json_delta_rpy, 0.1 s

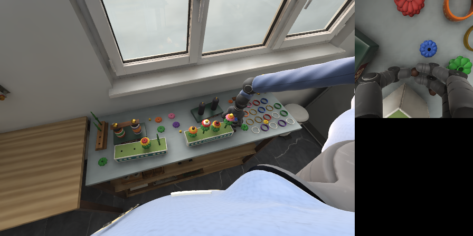R 590 -549 742, 1 0 -100, -71 -70 -1, 8, tips 0 -17 158, 15 14 160, -15 13 159. Base. Head -15 55. Camera 125 -28 1652, 55 -14 -82, -26 -97 0

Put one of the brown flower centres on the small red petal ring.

{"arm": {"position": {"x": 0.4, "y": 0.3, "z": 1.7}, "grip": 0.03, "thumb": {"thumb_x": 0.0, "thumb_y": 1.5, "thumb_z": -0.4}}}
